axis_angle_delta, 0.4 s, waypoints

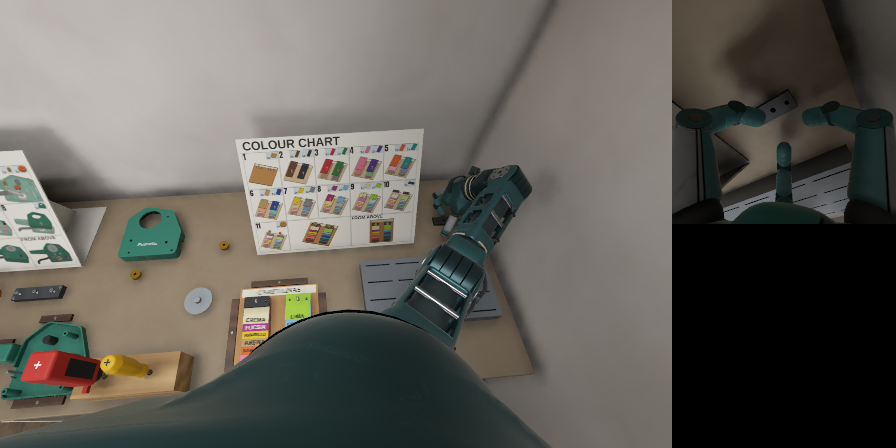R 595 -226 23, 0 0 -100, -77 -63 0, 45, tips 0 -31 136, 27 15 137, -27 15 137. Base. Head 9 57. Camera 99 11 723, 53 8 -84, 15 -99 0

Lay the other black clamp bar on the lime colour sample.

position: 1.2 -0.3 -0.1; rotation: -0.74 -0.26 0.62 1.8; gripper: 3.8; thumb: 0.0 0.0 0.1; index: -0.4 -0.2 -0.2; middle: 0.3 -0.2 -0.1
base: 0.0 0.0 0.0
head: -0.2 0.0
